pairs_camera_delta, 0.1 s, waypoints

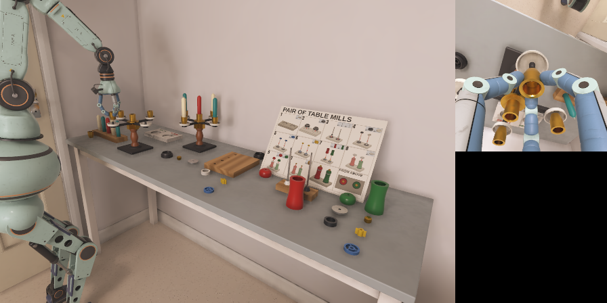R -533 -179 1278, 0 94 35, -69 -26 68, 22, tips 0 -19 145, 17 11 145, -16 10 146. Base. Camera 475, 3 -94 -33

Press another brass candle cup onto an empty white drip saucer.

position x=-2 y=+11 z=+0 rotation rx=-0.1 ry=+0.0 rz=+0.0 grip=+6 thumb thumb_x=+0 thumb_y=+33 thumb_z=-23 index index_x=-38 index_y=-24 index_z=-34 middle middle_x=+40 middle_y=-23 middle_z=-38 | base forward=+0 left=-1 turn_left=+0.0
